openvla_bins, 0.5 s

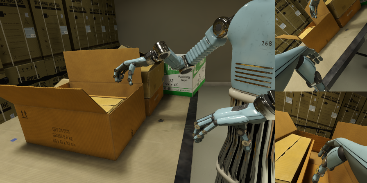R -71 -55 943, -22 97 4, -87 -22 45, 67, tips 16 46 128, 25 129 127, 6 129 127, -11 130 122, -28 132 106. L 260 153 559, 13 95 29, 78 8 -62, 108, tips 16 -23 126, 25 -155 127, 7 -155 127, -11 -156 122, -28 -156 103. Camera 536, -8 -94 -32

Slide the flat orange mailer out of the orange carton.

97 136 135 107 190 154 123 128 134 128 128 124 128 128 124 128 128 124 128 128 124 128 141 148 100 131 181 145 255 128 128 128 128 128 128 128 128 128 128 128 128 128 128 128
